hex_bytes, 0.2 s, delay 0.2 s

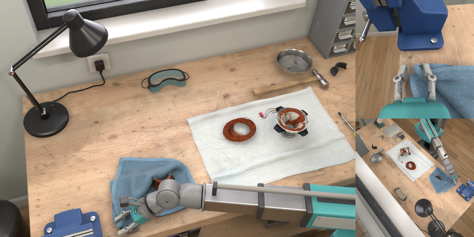R -186 1141 520, -78 58 -23, -29 0 96, 32. Camera 1990, -1 77 64, 100 1 0

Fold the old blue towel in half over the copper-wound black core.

8FD8A075C81F9A77E589D
